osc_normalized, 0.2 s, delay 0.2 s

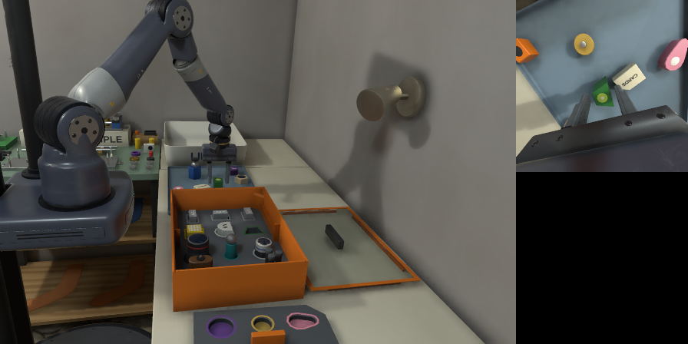R 432 298 47, 0 -1 -100, -100 4 0, 47. Base. Camera 269 -869 533, 23 90 -36, 97 -22 7

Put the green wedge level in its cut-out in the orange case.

[-0.001, -0.001, -0.003, 0.006, 0.001, 0.000, 0.65, 0.000, 0.000, 0.000]
